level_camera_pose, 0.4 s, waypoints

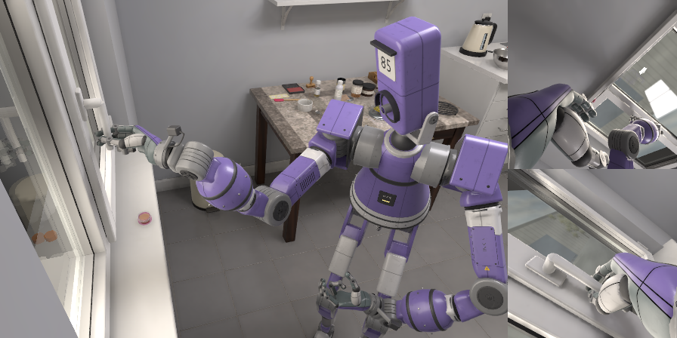R -335 454 707, -96 0 -28, -28 2 96, 0, tips 18 58 117, 25 71 126, 4 64 125, -10 43 55. L 261 894 671, -45 -86 24, 89 -45 6, 59, tips 15 -10 125, 24 -84 125, 7 -84 125, -10 -40 66. Camera 1783, 1 59 81, 100 -2 0
R416613427404500472472502596000t500500500i500500500m500500500r500500500 L565724418455414524589455506059t500500500i500500500m500500500r500500500

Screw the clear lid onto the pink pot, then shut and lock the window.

R417613425404500472472501596000t501512492i496473492m500480492 L566724416455414524589455506059m500499499
